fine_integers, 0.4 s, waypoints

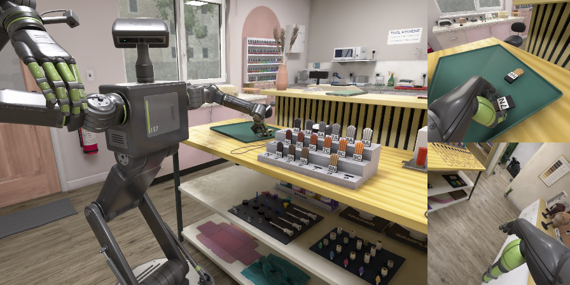R 287 -422 352, 0 0 -100, 100 0 0, 96, tips 15 -12 123, 21 106 124, 4 106 125, -13 107 122, -28 104 102. L 150 753 19, 29 45 -84, 86 -52 1, 14, tips 15 -27 124, 15 -68 125, 7 -44 69, -10 -40 61, -21 -40 55. Base. Camera 812 -661 421, -57 77 -28, 81 59 -2
28713,-42249,35194,-22213,-22212,-11,9600,1494,-1204,12306,2112,10565,12424,394,10633,12532,-1255,10668,12163,-2815,10436,10223,14974,75333,1940,-24251,-13712,-7148,1409,1509,-2670,12398,1530,-6809,12483,677,-4350,6865,-1010,-4024,6136,-2123,-3994,5546,0,0,0

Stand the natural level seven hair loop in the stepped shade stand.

28710,-42230,35199,-22214,-22214,-16,9600,1492,-1200,12307,2112,10562,12425,393,10631,12533,-1256,10666,12164,-2816,10434,10224,16024,74776,5191,-24904,-11923,-6379,0,1603,-3611,12184,1641,-5844,12270,678,-4353,6430,-1005,-4128,5722,-2143,-4109,5246,-5,5,0
